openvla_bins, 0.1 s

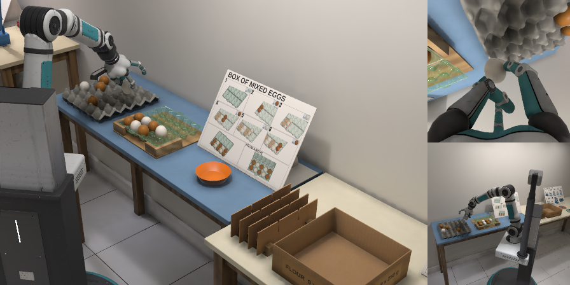R -344 -239 2441, 26 50 82, 40 -83 38, 104, tips 0 28 99, 26 -8 152, 45 61 146, -45 61 146, -26 -8 151. Base. Camera 1137, 0 -87 -50

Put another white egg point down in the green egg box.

135 136 113 129 123 125 167 128 128 128 128 128 128 128 128 128 128 128 128 128 128 128 128 128 128
